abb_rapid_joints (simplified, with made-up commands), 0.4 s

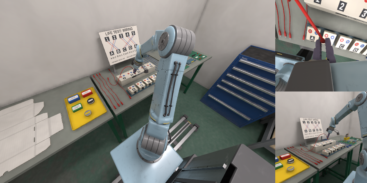R joints 57 28 36 102 -14 51 -66, 529 -224 1039, 28 15 -95, 45 -89 -1, 10. Torso joints 512. Base. Camera 3 138 1498, 54 -40 -74, -60 -80 0
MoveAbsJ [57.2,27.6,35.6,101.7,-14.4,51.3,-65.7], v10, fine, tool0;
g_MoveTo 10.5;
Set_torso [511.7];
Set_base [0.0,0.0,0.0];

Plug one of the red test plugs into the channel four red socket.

MoveAbsJ [62.4,38.2,37.1,91.6,-1.6,35.4,-62.1], v300, fine, tool0;
g_MoveTo 0.0;
Set_base [0.0,-0.2,0.0];
